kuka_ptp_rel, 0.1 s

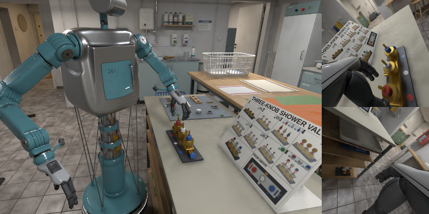R joints -28 48 10 102 45 -36 5, 331 -461 798, 0 0 -100, 100 0 0, 96, tips 15 -12 123, 21 106 124, 4 106 125. L joints 33 33 -52 122 15 -88 53, 434 129 929, 0 1 -100, -100 10 0, 58, tips 15 -10 124, 24 -83 125, 6 -84 125. Torso joints 377. Base. Camera 915 -680 1337, -56 75 -36, 80 60 1

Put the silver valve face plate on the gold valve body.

L: PTP_REL {A1 0.37, A2 -0.08, A3 0.29, A4 0.29, A5 0.43, A6 -0.61, A7 -0.15}
L: GRIP(57.9)
